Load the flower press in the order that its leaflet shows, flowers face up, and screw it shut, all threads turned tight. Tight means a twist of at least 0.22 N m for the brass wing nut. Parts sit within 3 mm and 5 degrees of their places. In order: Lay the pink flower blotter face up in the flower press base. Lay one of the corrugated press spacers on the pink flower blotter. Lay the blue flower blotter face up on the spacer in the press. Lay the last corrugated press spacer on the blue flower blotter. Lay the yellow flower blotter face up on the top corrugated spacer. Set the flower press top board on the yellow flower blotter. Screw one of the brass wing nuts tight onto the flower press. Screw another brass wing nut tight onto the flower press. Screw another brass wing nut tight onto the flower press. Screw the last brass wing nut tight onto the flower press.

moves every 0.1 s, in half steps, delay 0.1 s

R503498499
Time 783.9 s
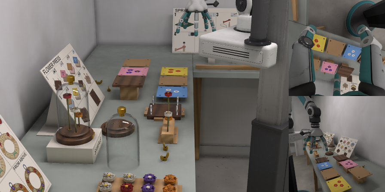C520 R562608766500600500433500426158t500410647i585472647m553573647r447573647l415472647e591478695

Ri502499499l498499499
Ri510497495l490497495
Ri519494490l481494490
Ri518494489l482494489
Ri517495487l483495487
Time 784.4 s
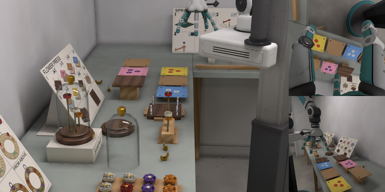C520 R562608766500600500433500426158t500410647i600467640m553573647r447573647l400467640e591478695

hold
Ri509497492l491497492
hold
Ri504499496l496499496
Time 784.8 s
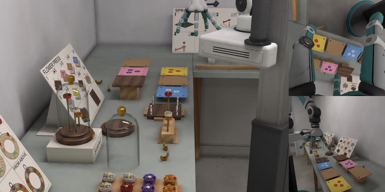C520 R562608766500600500433500426158t500410647i610464632m553573647r447573647l390464632e591478695

Ri502499498l498499498 B500498504
B499492513
B498483526
B497474538
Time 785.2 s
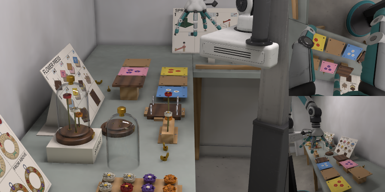C520 R560608766500600500435500424158t500410647i613463629m553573647r447573647l387463629e592478695

B496467549
B496462559
B496457566
B497454571
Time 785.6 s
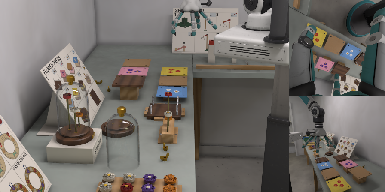C520 R555608766500600500448500415158t500410647i613463629m553573647r447573647l387463629e596479701

B497452574
B496452574
B496454572
B497457568
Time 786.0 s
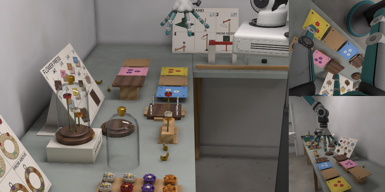C520 R545608765500600500469500405158t500410647i613463629m553573647r447573647l387463629e600478710

B497461561
B497467552
B497473542
B497481530
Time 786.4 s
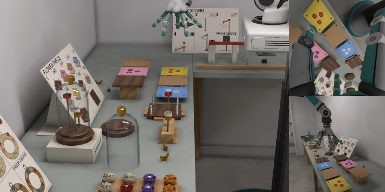C520 R538608763500600500486500401158t500410647i613463629m553573647r447573647l387463629e601479719

B498489517
hold
hold
hold
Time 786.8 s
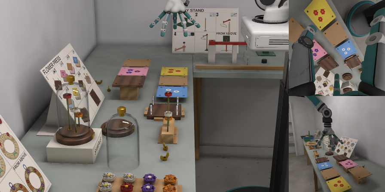C520 R536608762500600500490500400158t500410647i613463629m553573647r447573647l387463629e602478721

hold
hold
R492506503500518500500
R479516505500536500500
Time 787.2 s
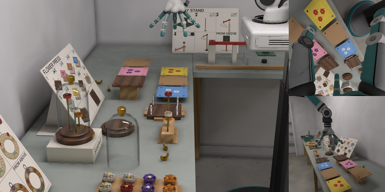C520 R536608761500600500488500401158t500410647i613463629m553573647r447573647l387463629e602478721

R461528506500544500500
R448536508500550500500
R434548511499556502500
R424556514499558502500
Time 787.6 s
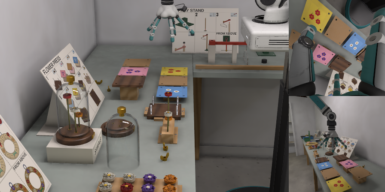C520 R526615763501600500454500411158t500410647i613463629m553573647r447573647l387463629e593483725

R415562515500560500500
R411566515502564501500
R411566515501564503500
R413564514501562503500
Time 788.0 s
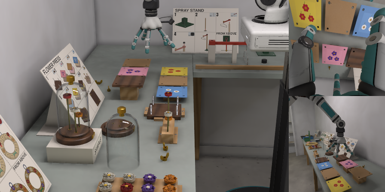C520 R507630766501600500418501442158t500410647i613463629m553573647r447573647l387463629e576497731

R418558513501562503500
R427552513501558503500
R441544509499554502500
R456536509499548502500
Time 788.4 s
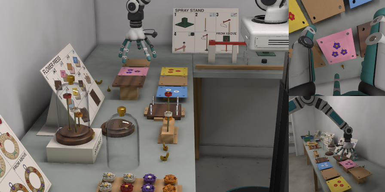C520 R489643769501600500401501484158t500410647i613463629m553573647r447573647l387463629e563515735

R474526505501536503500
R490518503501524503500
R497508501501514503500
hold
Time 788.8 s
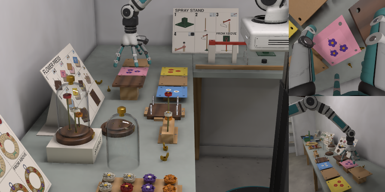C520 R484649770500600500400500509158t500410647i613463629m553573647r447573647l387463629e558524736

R503498499500500500500
hold
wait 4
R504496500
hold
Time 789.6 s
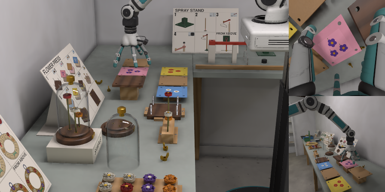C520 R484649770500600500401500510158t500410647i613463629m553573647r447573647l387463629e558524736

hold
hold
R501510498
R503522497500498500500
R503532497
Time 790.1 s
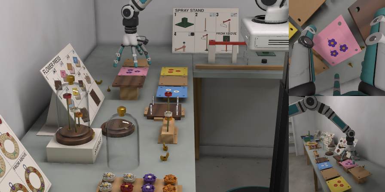C520 R484649770500600500401500510158t500410647i613463629m553573647r447573647l387463629e558524737

R503536499
R503532499
R502524501
R502514501
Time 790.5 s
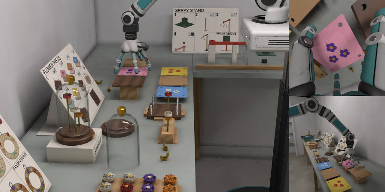C520 R484657769500600500400500509158t500410647i613463629m553573647r447573647l387463629e556529737

R503510499
hold
hold
hold
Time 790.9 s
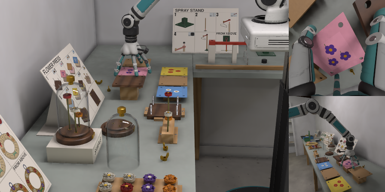C520 R484660769500600500400500509158t500410647i613463629m553573647r447573647l387463629e555531737

Rt500504500m498497500r502497500
Rt500507500m496494500r504494500
Rt500509500m495492500r505492500
Rt500504500m500500501r500500501
Rt500504502i498501502m498498502r501498502l502501502
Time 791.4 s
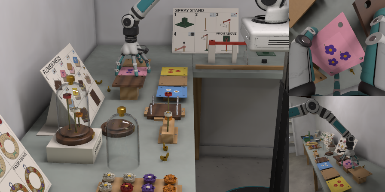C520 R484660769500600500400500509152t500415646i613463629m549568646r451568647l387463629e555531737

Rt500509503i495502505m495493503r504494503l505502505
Rt500510503i493502506m494490503r506490503l507502506
Ri493502506l507502506
R502494501t500512503i493502506m495490502r505491502l506502505
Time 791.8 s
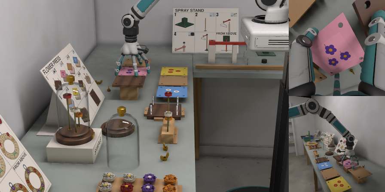C520 R484659769500600500400500509151t500416647i610464632m548568648r451568648l392465634e555531737

R502484501m496491502l506502505
R506472490i494502505l506502504
R514464469i494502505r504493502l504501503
R523464445
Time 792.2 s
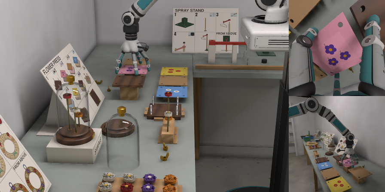C520 R485656768500600500400500509150t500416647i604466637m548567648r452567648l400467640e556528737

R533472420m497492502l503501502
R540480402l501501500
R544484391
R546488385t500513502i499501501m497491502r503492501l502501501
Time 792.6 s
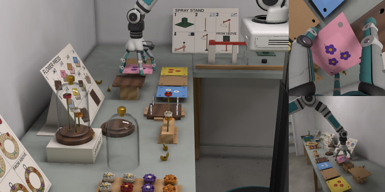C520 R492650749500600500400500509150t500416647i600467640m548567648r452567648l402468641e559516728

R548488386l505502503
R548488386
R546488387
R546490387r503491502l503501501
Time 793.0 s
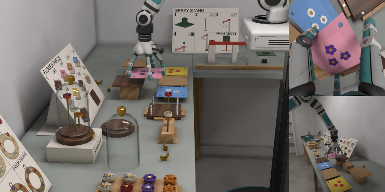C520 R502648724500600501400500509150t500416647i600468640m549568648r452567647l406470643e563505715

R546492387
R548496386m497490502r502491502l503501501
R548502386
R545514395
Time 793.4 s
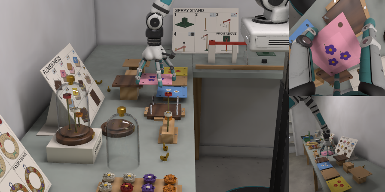C520 R512647698500600501400500509150t500416647i599468640m549567648r452567647l409471644e567499702

R539528410
R528542433
R516550463
R507546488
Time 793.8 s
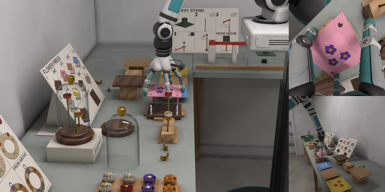C520 R519655680500600501400500509150t500416647i599468640m549567648r452567647l410471645e567501690

R503532499
R504516501
R504506501
hold
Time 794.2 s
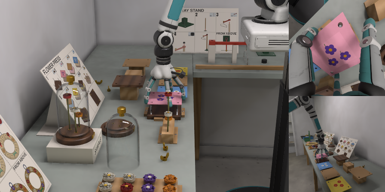C520 R519661679500600500400500509150t500416647i599468640m549567648r452567647l410471645e563506688

hold
Rm498490502r502490502l501500501
R501496503
hold
R500496504
hold
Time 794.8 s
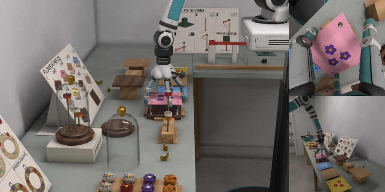C520 R519661679500600500400500509150t500416647i599468640m549567648r451567647l411471645e563506688

hold
hold
R499500502
R499504504
R499508504
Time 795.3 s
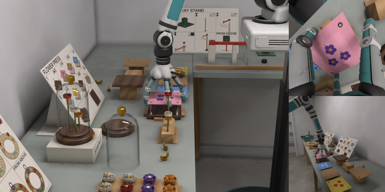C520 R519661679500600500400500509151t500416647i599468640m549567648r451567647l411471645e563506689

R499508502m499490502
R502508501
R504510501
R504516501
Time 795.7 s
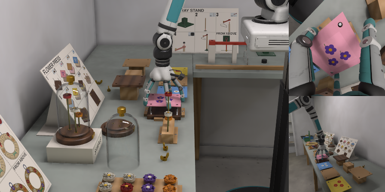C520 R519664679500600500400500509151t500416647i599468640m549567648r451567647l411471645e561508688

R502522501
R501524503
R501524503
R502524501
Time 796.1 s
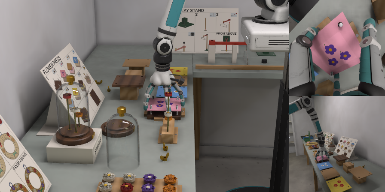C520 R518669680500600500400500509151t500416647i599468640m549567648r451567647l411471645e559512688

R504524501
R504516501
R501510503
hold
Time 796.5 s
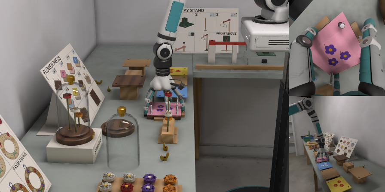C520 R519674679500600500400500509151t500416647i599468640m549567648r451567647l411471645e556516687

hold
Rt500510502m499493501r501493501
R502498501t500503501m500498501r500498501
R502496501t500499500m500501500r500501500
R502492501r499501500
R503480503m501500500
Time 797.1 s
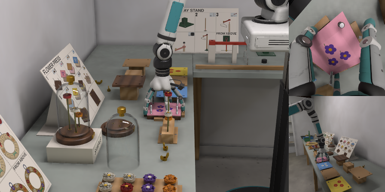C520 R519674679500600500400500509153t500414646i599468640m549568647r451568647l411471645e556516687

R503464503t500500501m501501500r499501500
R504444506t500498500m503502500r498502500
R505430515t500498500
R510428547i504498497m501502500r498503500l492497496
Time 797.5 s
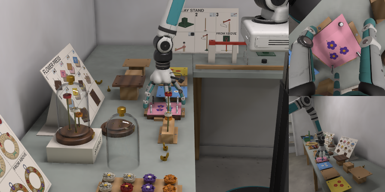C520 R519664680500600500400500509158t500412647i599468640m552570647r450570647l411471645e560510688

R514434580500502500500t500499500i506498496m501502500l487496492
R519456606t500499500r499502500l487496492
R522480622i504499496l488496492
R524500627i509497492m500501500l488496491
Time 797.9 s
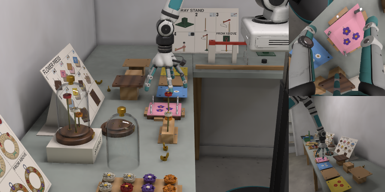C520 R522653699500600500401500510158t500410646i603467638m553572647r448572647l398467638e567499699

R524510627i510497492
R525516625i509497492l495498495
R525520625
R524522627l497499497
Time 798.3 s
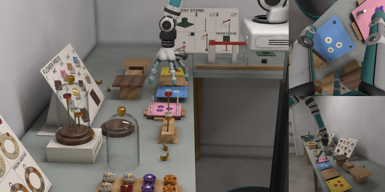C520 R527655726500600499401500510158t500410647i611464631m553573647r447573647l390464632e568499715

R523522624l497499498
R522522616
R518518603
R515516583
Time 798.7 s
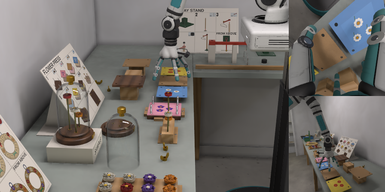C520 R532660753500600499401500510158t500410647i613464629m553573647r447573647l389464630e570504732

R512516563l499500499
R508516540
R505514521
hold
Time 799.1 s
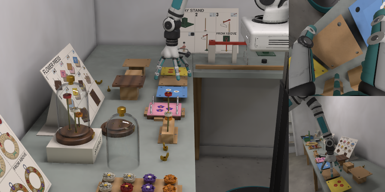C520 R534664765500600499401500510158t500410647i613464629m553573647r447573647l388464629e571509741

R502500501
hold
hold
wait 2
R501500496
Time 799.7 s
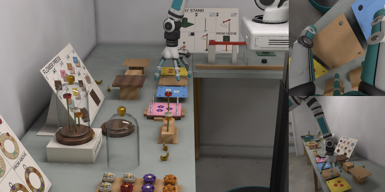C520 R534664765500600500401500510158t500410647i613464629m553573647r447573647l387464629e570509742

hold
hold
hold
R501510498
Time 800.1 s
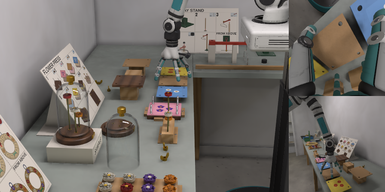C520 R534665765500600500401500510158t500410647i613464629m553573647r447573647l387464629e570510742

R501520496
R501522496
R501520498
R503516499
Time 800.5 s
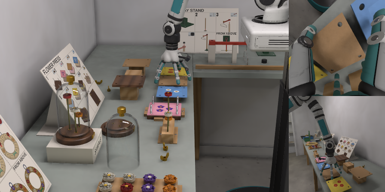C520 R533669764500600500401500510158t500410647i613464629m553573647r447573647l387464629e569512743

R502508501
R502502501
hold
hold
hold
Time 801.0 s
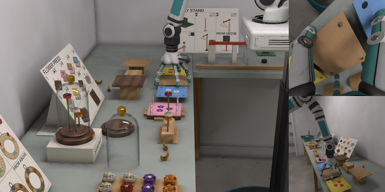C520 R534671764500600500401500510158t500411647i613464629m553573647r448572647l387464629e568514743

Rt500504500m498497500r502497500
Rt500507500m496494500r504494500
Rt500510500m494492499r505493499
Rt500503501m500501500r499501500
Rt500504503i498500502m500499502r501498502l502501502
Rt500508504i494502505m497494504r504493504l505501504
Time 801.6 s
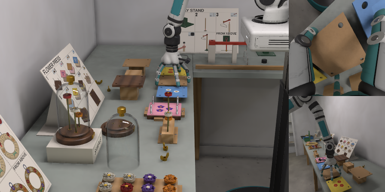C520 R534671764500600500401500510155t500416647i613464629m550570647r450570646l387464629e568514743

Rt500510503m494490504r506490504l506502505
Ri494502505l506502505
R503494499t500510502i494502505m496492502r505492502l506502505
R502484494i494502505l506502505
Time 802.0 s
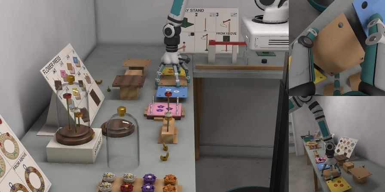C520 R533671764500600500401500510152t500416648i606466635m549568649r451568648l394466634e568514743

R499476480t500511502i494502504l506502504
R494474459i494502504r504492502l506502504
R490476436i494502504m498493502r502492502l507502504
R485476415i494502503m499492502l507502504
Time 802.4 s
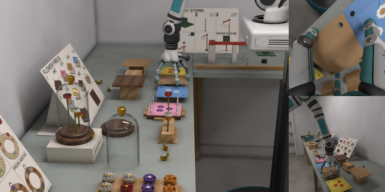C520 R532666758500600500401500510148t500418648i599468640m547567649r454567649l401468640e568510740

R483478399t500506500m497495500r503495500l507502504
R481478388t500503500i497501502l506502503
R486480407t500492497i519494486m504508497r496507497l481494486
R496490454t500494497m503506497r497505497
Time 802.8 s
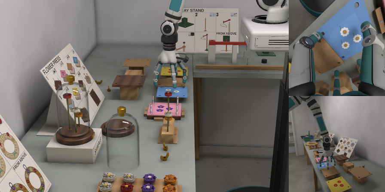C520 R528661736500600501401500510130t500428650i594469643m544560650r457559649l408470644e566505726

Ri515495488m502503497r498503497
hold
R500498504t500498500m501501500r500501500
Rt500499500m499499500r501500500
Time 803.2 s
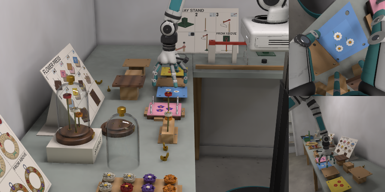C520 R528661733500600500401500510141t500423647i612464630m547564647r454563646l388464629e566504722

R502498501t500499500m499499500r500501500
R504498512t500496500m501502500r498503500
R504496527t500493500m504506500r495506500
R506496545497500501500t500491500m506508500r494508500
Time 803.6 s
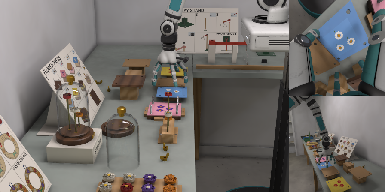C520 R528661734500600500401500510146t500419647i612464629m548566647r453566647l388463629e566504723

R507494560m504506500
R510494570t500496500r498503500
R510494575498500499500
R508496567
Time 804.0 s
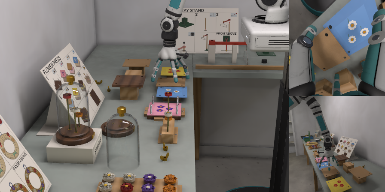C520 R530660748500600498401500510158t500410647i612464629m553573647r447573646l388463629e568504730

R507500554497502501500
R504504534
R504510517500500500500
R502508505
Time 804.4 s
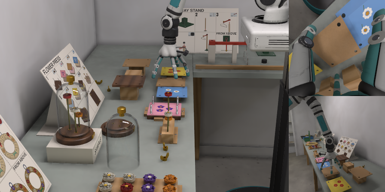C520 R530660758499600496401499511158t500410647i612464629m553573647r447573646l388463629e571506738

hold
hold
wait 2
R501512498
R501524496501500498500
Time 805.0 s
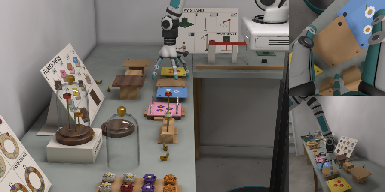C520 R530661758499600497401500511158t500410647i612464629m553573647r447573646l388463629e570507738

R501530496
R501526498
R503522499
R503516499
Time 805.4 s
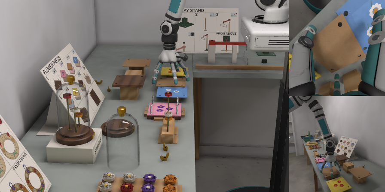C520 R530667758500600497401501511158t500410647i612464629m553573647r447573646l388463629e567512739

R503510499
hold
R502500501
hold
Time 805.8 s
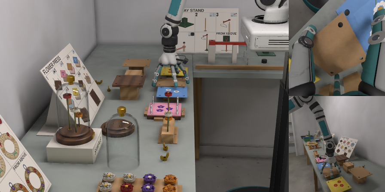C520 R530670758500600497401500511158t500410647i612464629m553573647r447573646l388463629e566514740

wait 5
R502498501
hold
hold
Rt500502500m499498500r501498500
Rt500505500m497496500r503495500
Rt500508500m495493500r505493500
Rt500510500m495492500r503496500
Rt500501500m501500500r500499500
